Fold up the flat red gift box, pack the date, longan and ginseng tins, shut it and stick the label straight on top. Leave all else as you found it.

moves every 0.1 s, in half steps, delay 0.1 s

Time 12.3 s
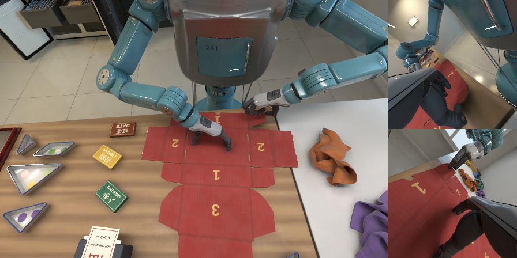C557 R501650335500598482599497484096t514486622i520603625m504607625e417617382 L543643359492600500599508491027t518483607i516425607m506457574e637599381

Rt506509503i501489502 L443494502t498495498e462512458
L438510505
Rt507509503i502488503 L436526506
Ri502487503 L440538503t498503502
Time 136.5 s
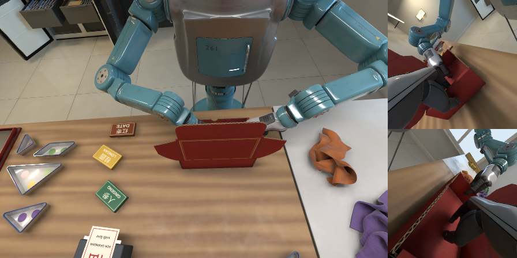C557 R498650331498598482600501494011t515529623i515566624m507544567e418614379 L534642333491599490600510501000t515462623i516439624m507454560e625600367

L498490498500500498500t500511500i499493501m500500504e499486494
L500484498500500502500t500512500m500501506
Lt500509501m500503508
Li500499501m500501506
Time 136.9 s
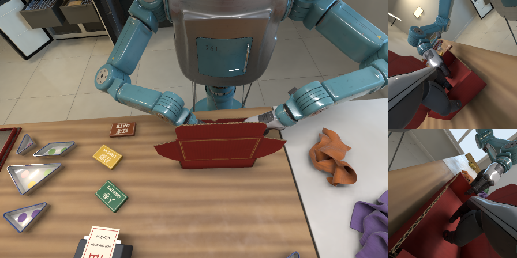C557 R498650331498598482600501494011t515529623i515566624m507544566e418614379 L534640333493599491600508501012t515471623i515433624m507454564e625597366

hold
Lm500500502
Lm499500502
hold
Lm500500502
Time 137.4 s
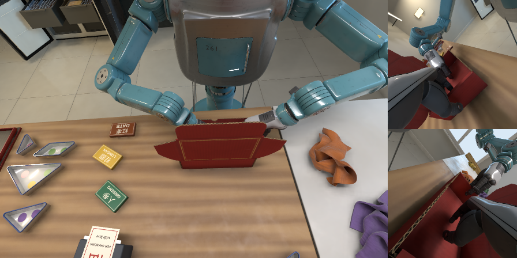C557 R498650331498598482600501494011t515529623i515566624m507544566e418614379 L534640333492599491600508501016t515475624i515432625m506456571e625597366

Lm500500502
L497504496m500500502
Lm500500502
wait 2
L498464498500500498500t501499500i500501500
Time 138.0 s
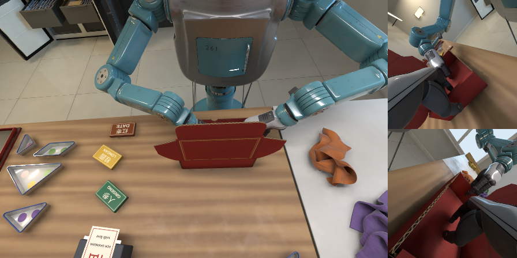C557 R498650331498598482600501494011t515529623i515566624m507544566e418614379 L533640333492599491600508501015t515475624i515432625m506457574e625597366

L501428496
L520430486502496510500
L543458480505494526500
L555480476506494535500
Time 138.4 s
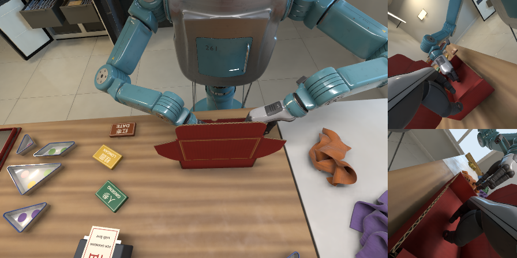C557 R498650331498598482600501494011t515529623i515566624m507544566e418614379 L536628331488599491599512503014t515474624i515432625m506456574e626593366

L556490474507494537500
Rt501501500m500500501 L558494473507494537500
Ri501498500 L558496473505494538500
L556498474505494538500
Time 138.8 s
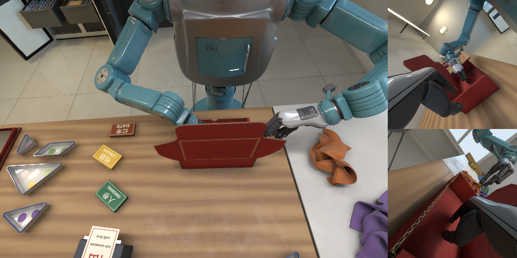C557 R498650331498598482600501494011t515529623i515566624m507544567e418614379 L549624326458591494590542509014t515474624i515432625m506456574e638597380

L552500470505494538500
Rt501502500 L540504462505494538500e501526516
Ri501497500 L524508451503494538500
L503516438503496538500e458562479
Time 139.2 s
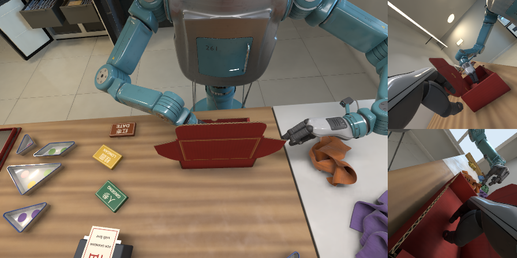C557 R498650331498598482600501494011t515529623i515566624m507544567e418614379 L556624320438578495577562514014t515474624i515432625m506456574e639601385

Rm500500499 L482522434504496536500e435578467
L452520458502498522500e440566472
L429514489
L447508522500498500500
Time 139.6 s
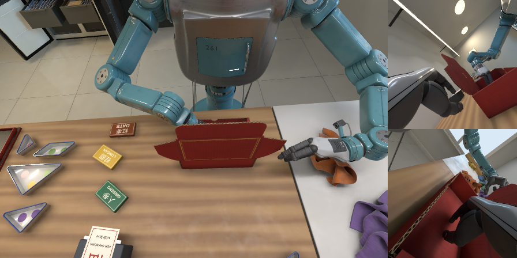C557 R498650331498598482600501494011t515528623i515566624m507544566e418614379 L550627310423564494562577516014t515474624i515432625m506456574e628614379

L479504542
L497502553500502498500
L497500551499504494500
Ri500498500m500500501 L492496546494502491500
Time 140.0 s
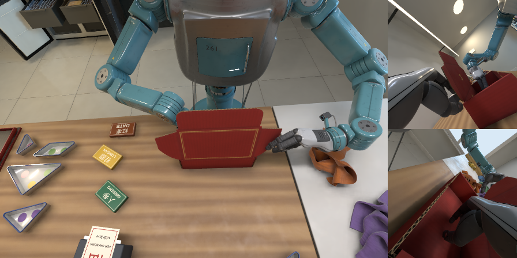C557 R498650331498598482600501494011t515528624i515566624m507544566e418614379 L545627319424565494563576516014t515474624i515432625m506456574e630616383

Rt500501500 L484492537488498490500i500501500
L472490527484496489500e520476509
Rt501501500i501499500m500500501 L462486517481496487500
L455484508477494484500
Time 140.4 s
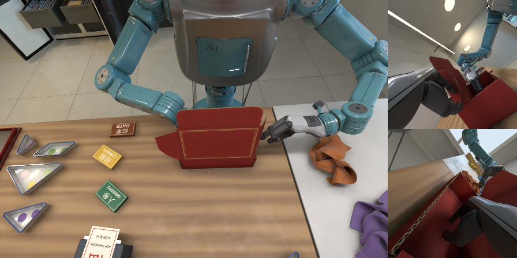C557 R498650331498598482600501494011t515528624i515566624m507544567e418614379 L542625326430570486569572511013t515474624i515434625m506456574e635613388

L449486499475490484500i500498500
Rt501502500i501497500 L450490491475482486500i500497500
Rt501503500i501496500m500500499 L452496482477476486500i500496501
Rt501504500m500500498 L466500480482478489500i500495501e499458470
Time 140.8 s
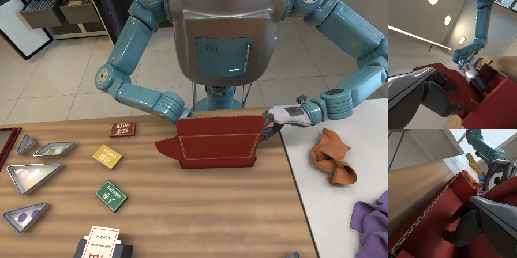C557 R498650331498598482600501494011t515529623i515566624m507544567e418614379 L532623325440573467576565506012t515474624i515436624m506456574e636607384

L477498484485482495500i500494501
Rt501503500 L481500487489486494500
Rt501501500i501498500 L480500481489484494500i499494501e477542494
Rt501500500i501499501m500500501 L483502464488474492500e463568497
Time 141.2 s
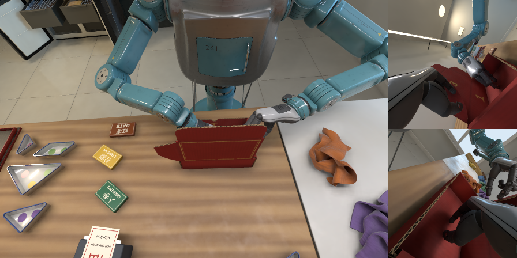C557 R498649331498598482600501494011t515529624i515566624m507544566e418614379 L527622322449572452578561509014t515474624i516433625m506456574e634603379

Ri500500501m500500502 L487500453488468490500
Rt500499500m500500503 L494500456492476491500
Ri500501501m499500504 L500500478497488494500
Rt500498501 L508502519499502496500
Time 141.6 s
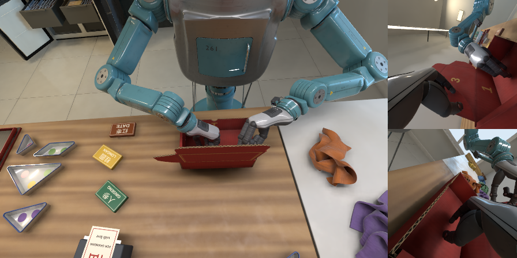C557 R498649331499598482600500494011t515528624i515565624m507544568e418614379 L525622314462571440579558518015t515474624i516431626m506456574e627615378

Ri500502501m500500503 L518502556502510498500i499499500
L537496570509516496500i499500500
Rm500500502 L553490566515520495500i499501500
Rm500500502 L556486549519520492500i499501500
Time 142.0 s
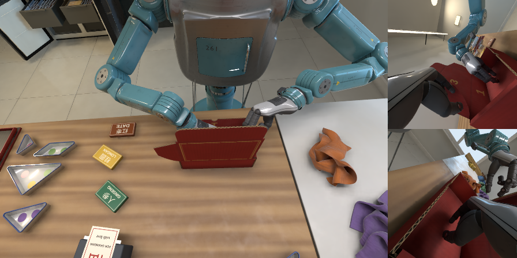C557 R498649331498598482600501494011t514528624i515565625m507544571e418614379 L531621326460574445582555514015t515474624i515430626m506456574e633611382

L555484533521520492500i500502500
L544484520517516493500i501503500
L524490508510508498500
hold
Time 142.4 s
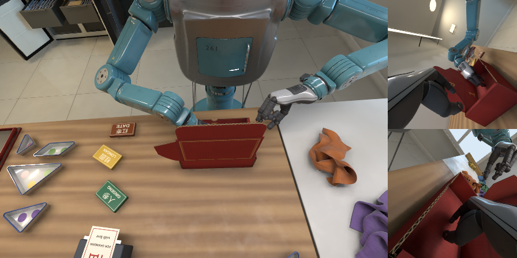C557 R498649331498598482600501494011t514529624i515565625m507543572e418614379 L541617333458581459586550510015t515474624i515432626m506456574e644593389

Ri500502501
hold
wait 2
L502500498
hold
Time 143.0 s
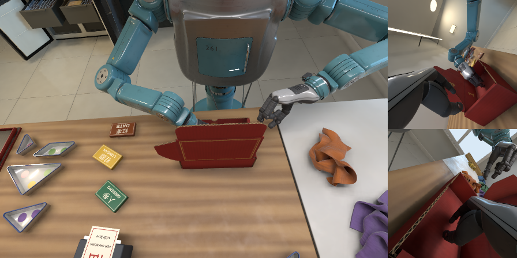C557 R498649331498598482600501494011t514528624i515565625m507543572e418614379 L541617333457581460586550510014t515474624i515433626m506456574e644592389

hold
L499502496
hold
R494526501m500500501
R492492501t501497501i500503501
R488450502t501495501i500504501
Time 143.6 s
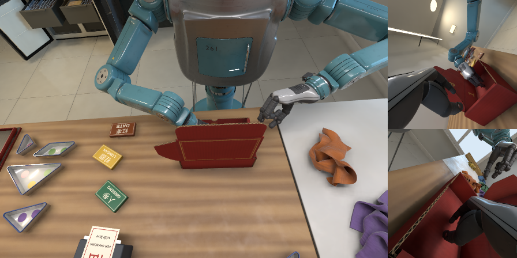C557 R498649331498598483600501494011t514528624i515566625m507543573e418614379 L541617333457581460586550510014t515474624i515433626m506456574e644592389

R485410507502500498500t500496500i500504500m499500501
R477400516501498496500t500497500
R454420506502500487500
R433446492506500477500 L494504501501500496500
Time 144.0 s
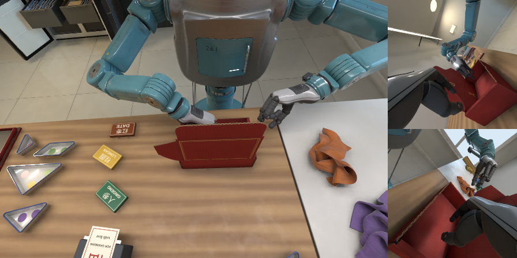C557 R493632333500599484600499495018t515524625i515571625m506543574e415608378 L541617333457581460586550510014t515474624i515433626m506456574e644592389

R425470481506500468500 L465510508504504477500
R425488477508500466500 L432516516506504456500
R424496473508500466500e469508542 L412520518504502444500
R422498472508502466500 L408522517503502440500
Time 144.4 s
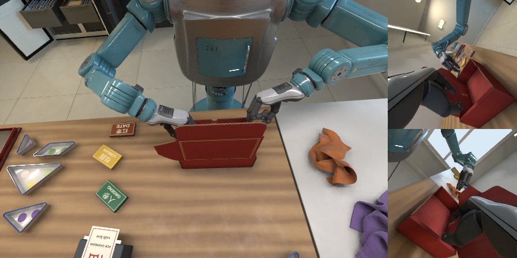C557 R479626330522597489597477494019t515523625i515571625m506543574e406608386 L532620335475590464595531509014t515474624i515433626m506456574e638595379

R422496472508502466500 L410534510503502451500e364494389
R424498473508500466500 L417550503504502467500
R426498473508500466500 L434568496503502481500
R430498472508502466500 L452580492
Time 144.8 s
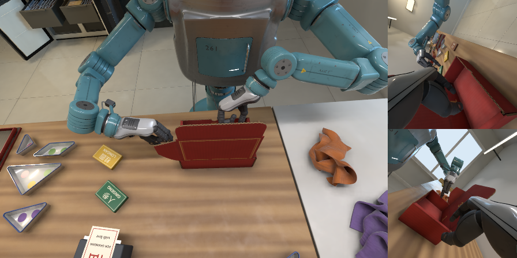C557 R461625323549587495587451491019t515523625i515571625m506543574e403610392 L514630337504594466600498508014t515474624i515433626m506456574e607597355

R447504463508502466500 L472584493
R469510453506502464500 L489582498
R494516442504504465500 L500566500
R511520437504504467500 L500546500
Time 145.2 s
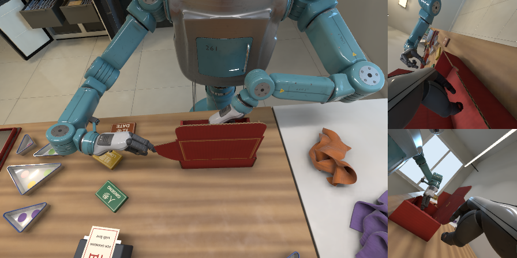C557 R454625314570571497570430487019t515523625i515571625m506543574e411612384 L510647336505594466600498508014t515474624i515433626m506456574e604606357

R514516455504502479500 L500534500
R509508480 L500528502
R499504496500502500500 L504528501i500498500
hold
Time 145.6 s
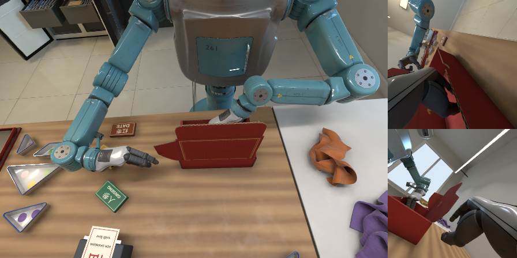C557 R456627309577564497563424485019t515523625i515571625m506543574e418611378 L510650336503594465600500508013t515474624i515435625m506456574e604608358

R499502496 Li500497500
hold
Li500497501
Lt501499500i501499500
Lt501495499i501504500m500500498
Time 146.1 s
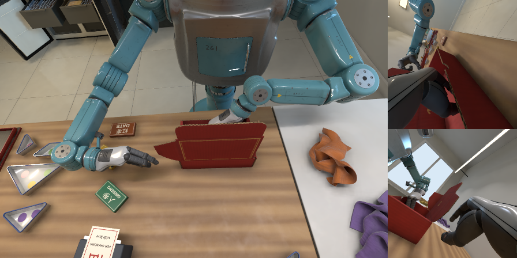C557 R456627308577564497563424485019t515523625i515571625m506543574e418611378 L510650336503594465600499508013t514474624i515434625m506456574e604608358

R499502496 Lt501492499i501507499m500500497
Lt502490498i502508498
Li501507499m500500497
R500500498 Lt502496499i501504499m500500497
Lt501500500i500502500m500500497
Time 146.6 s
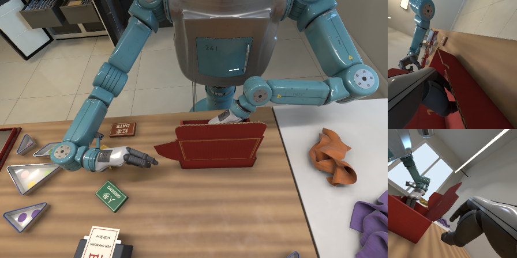C557 R456627308577564497563424485019t515523625i515571625m506543574e418611378 L509650336502594465600500508006t514467623i515437624m507456571e604609358

R512502500t500503500i500496500 Lt500504501i500500501m500500497
R545506502t500506499 Lt500505502i500499501
R561508513t500503500i500499500 Lt500506502i500498501m499500500
R540506531t500502500i500499500e475534543 Lm500500502
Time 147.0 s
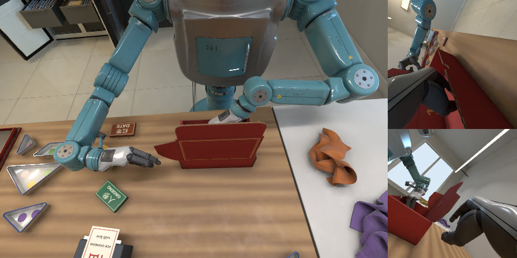C557 R460627308577564497563424485015t515525625i515569625m506543574e418613379 L509650336502594465600501507005t515467623i515437624m507456568e604609358

R511502547500500500500t500499500i500499500 L508526501503498493500i500498501m500500503
R498500555500496502500 Lt501506501i500498501m500500503
R501498553497496505500
R508496543491500508500i500498500 Lm500500502
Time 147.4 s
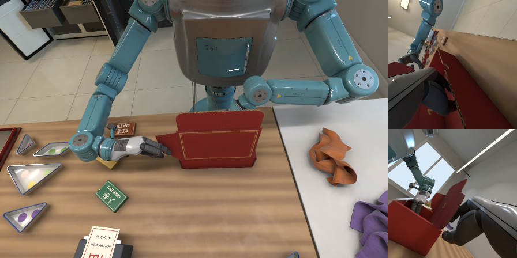C557 R465628317576565497564424485014t515527624i515569626m506543574e412619389 L509650336503593464600500508005t514467623i515436624m507456570e604609358

R516492534488504510500 Li500497501m500500502
R529486525482504511500 Lt501504501
R539484515478504514500i501499500
R546484506476508514500 Lm500500501
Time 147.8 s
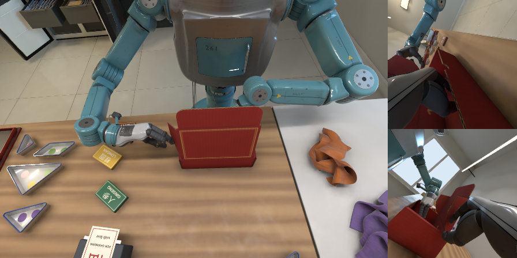C557 R468626325571570489569428490013t515526624i515566625m506543574e406621397 L509650336503593464600500508007t514469623i515436624m506457572e604609358

R550486497474512515500i500502500
R551492489474520513500e492500512 Li500498501
R547496481475526511500i499504501 Lt501503501
R538500477477528510500i499506501 Lm500500499
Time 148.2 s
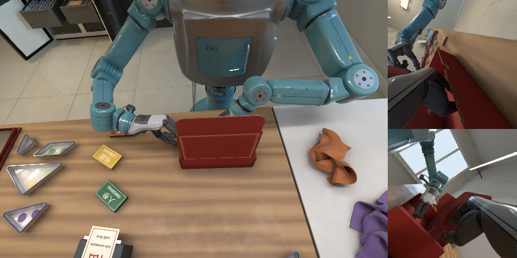C557 R478623324561573470576435496012t515526624i516563625m506543574e404621400 L509650336503593464600500508007t514469623i515436624m507457573e604609358

R531502468480530512500
R523502459484534511500i499506501
R517498458488530510500i499505501
R508498466493518507500i499505501
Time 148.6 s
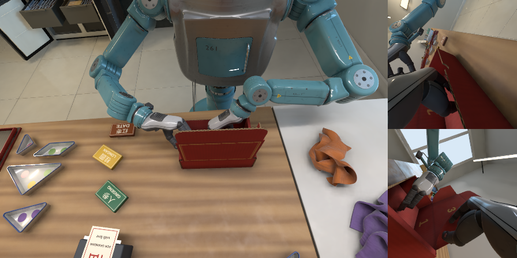C557 R484623317546572447579440487013t515526624i516566625m506543574e404620400 L509650336503593464600500508007t514469623i515436624m507457572e604609358

R500500488497506505500i499505501
R489502528500496502500
R474500560502488502500
R456494569509484504500
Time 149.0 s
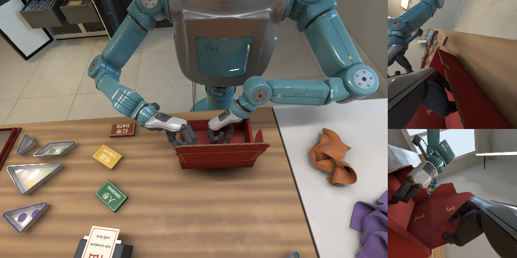C557 R484622316539571442581443484014t515526624i515569626m506543574e403619400 L509650336503593464600500508007t514469623i515436624m507457572e604609358

R440488562518480507500
R431480547524476510500i499500499
R439480533522478510500i500498499
R464486517513486506500i500497499
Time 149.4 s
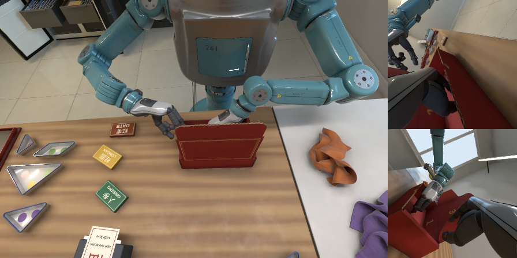C557 R473620330543578455585448490015t515526624i515571626m506543574e394612408 L509650336503593464600500508007t514469623i515436624m507457572e604609358

hold
hold
R500502498
hold
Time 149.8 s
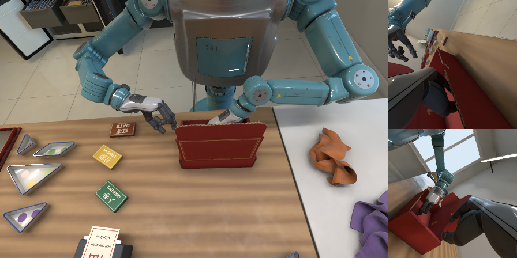C557 R469618332543582462587450492014t515526624i515568625m506543574e393609408 L509650336503593464600500508007t514469623i515436624m507457572e604609358

R500498498502502500500t500497500i500503500
R505472507511520504500t500496500e479458508
R510440521520540509500e467426510
R516422523522552510500e477424494
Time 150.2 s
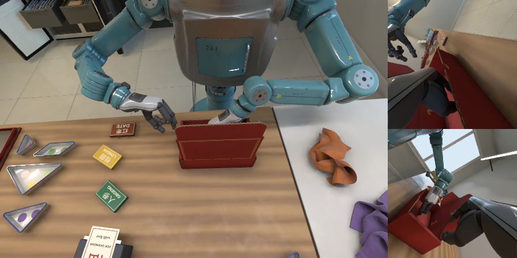C557 R469616333540584463586452486017t515524624i515570625m506543574e391606409 L509650336503593464600500508007t514469623i515436624m507457572e604609358

R521422514524554508500
R526424497525556506500
R538426473527562501500
R548428451526566497500
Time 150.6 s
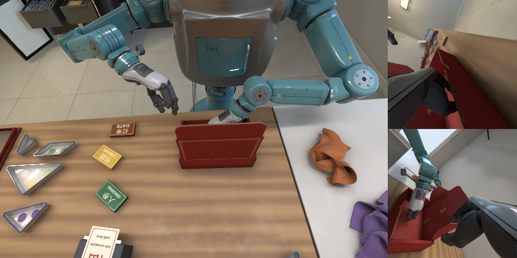C557 R473598336518593467573465442020t515522624i515571625m506543574e393592395 L509650336503593464600500508007t514469623i515436624m507457572e604609358

R554430439524566498500
R556434437524566498500e605420383
R557438433522566498500e613408404
R554454427518564499500e613422427
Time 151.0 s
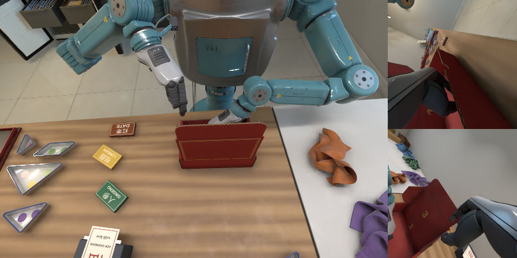C557 R483585326507597477542476412020t515522624i515571625m506543574e409582375 L509650336503593464600500508007t514469623i515436624m507457572e604609358

R549488424510554498500e602456447
R539522434504540499500e573488466
R520550464502520500500e530516486
R506556487500506500500e500528498
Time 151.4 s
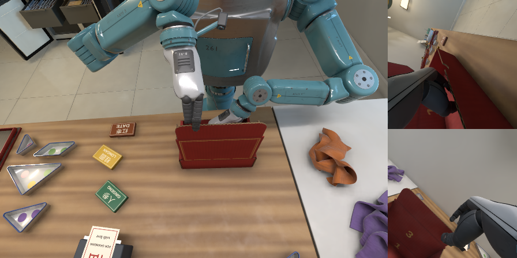C557 R493580312500599484504484401020t515522624i515571625m506543574e429571363 L509650336503593464600500508007t514469623i515436624m507457572e604609358

R498536498
hold
hold
Rt500502500i500499500
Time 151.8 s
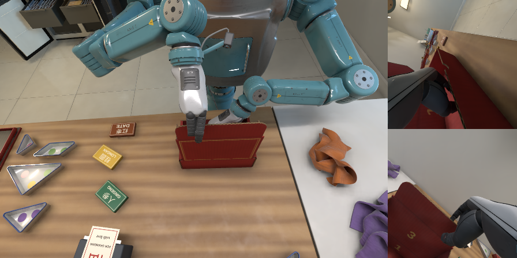C557 R493587311500599483502483401019t515523624i515571625m506543574e429574363 L509650336503593464600500508007t514469623i515436624m507457572e604609358

Rt500506500i500496500
hold
Rt500505500i500496500
Rt500504500i500496500
R501502496t500504500i500496500
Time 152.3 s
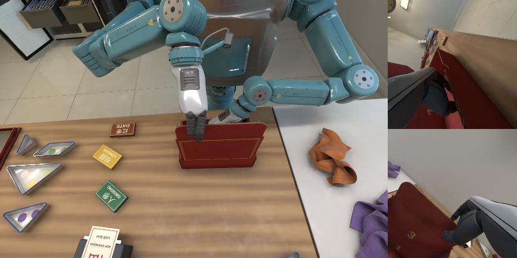C557 R493587311500599484502484401012t515528624i515567625m506543574e429575363 L509650336503593464600500508007t514469623i515436624m507457572e604609358

Rt500504500i500496500
Rt500504500i500496500
R500502498t500504500i500496500
Rt500504500i500495500
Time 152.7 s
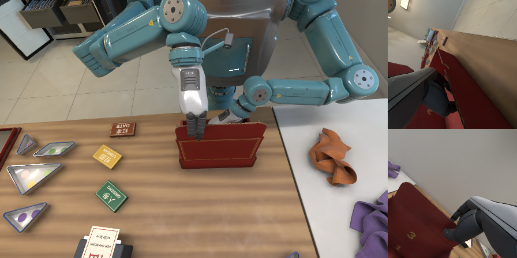C557 R493587311500599484502484401005t515533624i516563625m506543574e429575363 L509650336503593464600500508007t514469623i515436624m507457572e604609358

Rt500504500i500495500
Rt500504500i500495500
Rt500504500i501495500
Rt500505500i501495500
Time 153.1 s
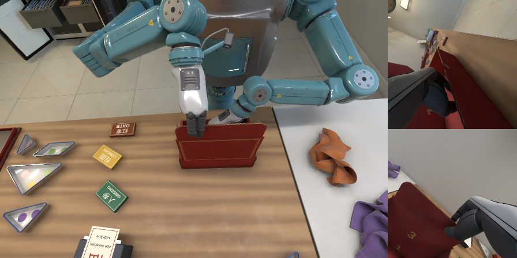C557 R493587311500599484502484401000t515537624i516557626m506543574e429575363 L509650336503593464600500508007t514469623i515436624m507457572e604609358

Rt500505500i501495500
Rt500502499i500495499
Rt501512495i502487495m501500498
Rt502522490i504478489m501500497
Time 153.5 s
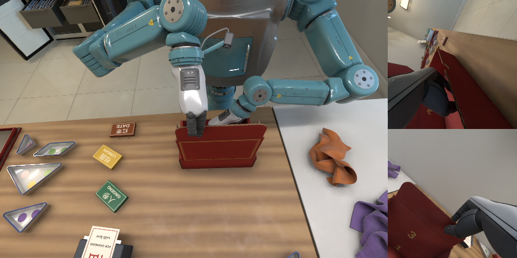C557 R493587311500599484502484401000t515539625i516554626m506543574e429575363 L509650336503593464600500508007t514469623i515436624m507457572e604609358

Rt503528486i505475486
R499502508488500500500t503527487m500500497
R500504522471500499500t503527487i505475486m500500497
R499506531463500499500t503526488i505474486m500500497
R500510533463500499500m500500497
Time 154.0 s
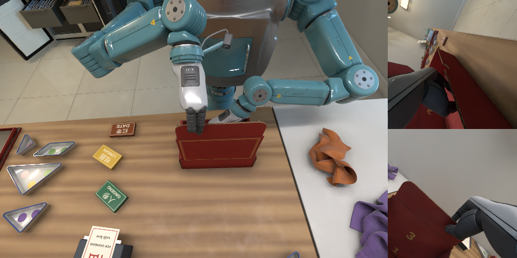C557 R493588313500597474501474403000t515541623i517553625m507543570e427576364 L509650336503593464600500508007t514469623i515436624m507457572e604609358

R499516531464500501500
R499524529464500501500m500500497
R498530525464500501500
R500538520465500500500t503524489m500500497e486532511
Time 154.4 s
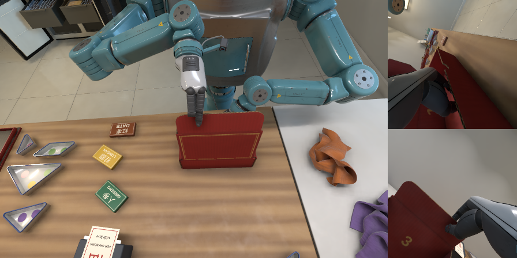C557 R493588319500585448501448415000t515542623i516554625m507543567e422581366 L509650336503593464600500508007t514469623i515436624m507457572e604609358

R499544516465500500500e488534510
R498552513466500502500
R497558507468500502500t504522489m500501499 Lt501504501
R498558502468500502500
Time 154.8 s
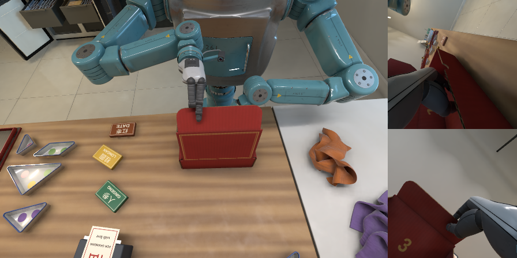C557 R493592324501567425501425433000t515547622i516557626m507544564e419587368 L509650336503593464600500508007t514469623i515436624m507457572e604609358

R498546498480500502500 Lm500500501
R499530494
R499518492502502502500
hold
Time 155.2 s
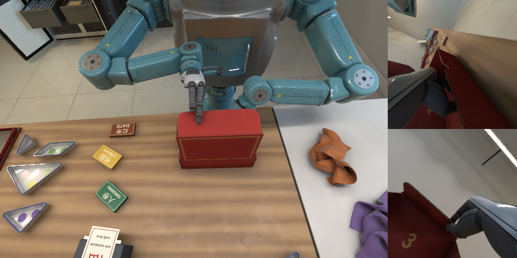C557 R493597325502552415501415448000t515545623i516558626m507544563e419594370 L509650336503593464600500508007t514469623i515436624m507457572e604609358

hold
R500512498509500503500t503520490i505473488
R499508504513500504500t501509496i502488496
R498508502517502503500t500499500i500501500e503488495
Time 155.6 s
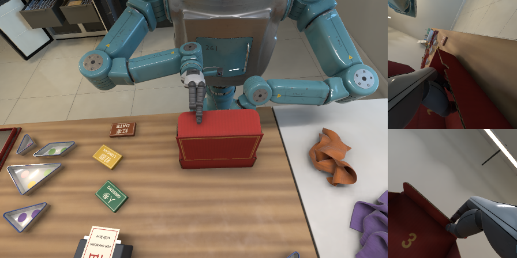C557 R493597325502553415500415447000t515545623i516557626m507544563e419594370 L509650336503593464600500508007t514469623i515436624m507457573e604609358

R500512498519502503500e505488495
R500514498518502501500t500499500i500501500e501494496
R498516500518500501500t500498500i500500499
R498518500517500503500t500494500i500501499m500500501
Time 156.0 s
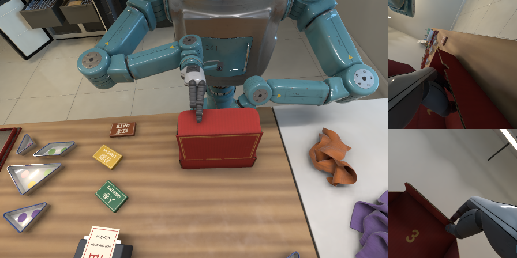C557 R493597327502561421501421439000t515544623i515562627m507544563e420592369 L509650336503593464600500508007t514469623i515436624m507457573e604609358

R498518498517502503500t500487501i500505498m500499505
R498522498516502501500t500483501i500508497m500499504
R498528498514502501500t500486501m500499507
R497540496i500503498m500500506
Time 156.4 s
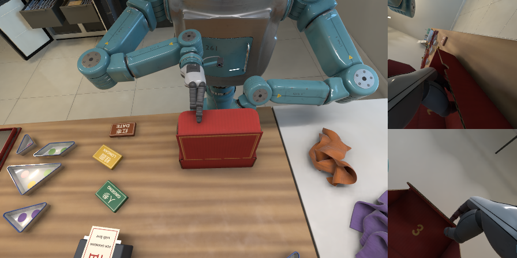C557 R493600329501569427501427431009t515533624i515571626m507544567e420592369 L509650336503593464600500508007t514469623i515436624m507457573e604609358

R499548492i500498499m500500506
R497552484t500498500i500495500e493518507
R498552476i500492500
R496548468i500489500
